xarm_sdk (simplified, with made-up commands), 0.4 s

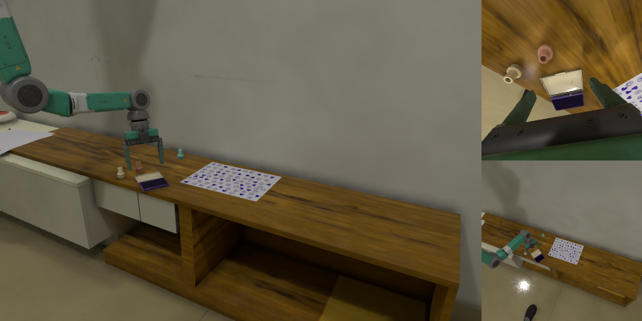R 341 -145 50, -13 -20 -97, 85 -53 0, 104. Base. Camera -540 -1032 552, 81 46 -38, 49 -87 0
arm.set_servo_cartesian([341.1, -145.0, 50.3, -179.7, 13.7, 57.8])
arm.set_gripper_position(804)
base.move(0.0, 0.0, 0.0)

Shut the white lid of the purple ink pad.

arm.set_servo_cartesian([341.5, -145.5, 37.6, -180.2, 14.1, 57.8])
base.move(0.1, 0.0, 0.0)
